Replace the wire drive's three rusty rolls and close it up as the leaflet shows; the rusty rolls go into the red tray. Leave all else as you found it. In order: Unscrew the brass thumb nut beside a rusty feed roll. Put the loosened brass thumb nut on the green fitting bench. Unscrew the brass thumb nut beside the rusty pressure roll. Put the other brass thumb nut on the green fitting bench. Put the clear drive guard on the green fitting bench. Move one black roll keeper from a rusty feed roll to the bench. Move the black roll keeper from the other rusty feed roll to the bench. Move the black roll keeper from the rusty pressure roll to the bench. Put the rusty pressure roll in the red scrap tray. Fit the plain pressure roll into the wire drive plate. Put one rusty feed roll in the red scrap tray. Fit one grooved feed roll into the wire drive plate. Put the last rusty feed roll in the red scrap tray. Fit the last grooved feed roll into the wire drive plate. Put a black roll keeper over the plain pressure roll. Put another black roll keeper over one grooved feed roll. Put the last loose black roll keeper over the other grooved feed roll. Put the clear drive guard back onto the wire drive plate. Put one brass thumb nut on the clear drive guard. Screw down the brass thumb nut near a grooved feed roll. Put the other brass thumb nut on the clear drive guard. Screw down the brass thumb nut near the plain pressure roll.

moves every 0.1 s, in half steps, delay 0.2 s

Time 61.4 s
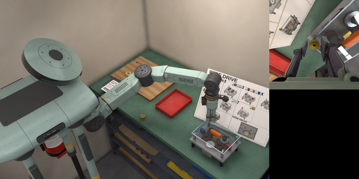C541 R569797523500600500484500401036e488748560

R500500500500612500500
R500500500500610500500
R500500500500610500500
R501500499500612500500
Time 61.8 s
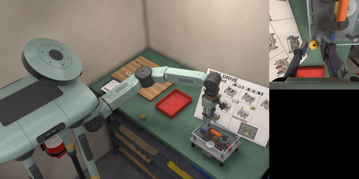C541 R569797523500600500417500444036e488750561

R500500500500612500500
R500500500500610500500
R500500500500612500500
R501500499500612500500
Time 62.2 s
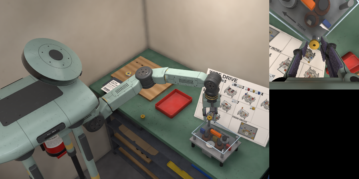C541 R569797523500600500405500533036e489753561

R500500500500614500500
R500500500500610500500
R500500500500612500500
R499500499500614500500
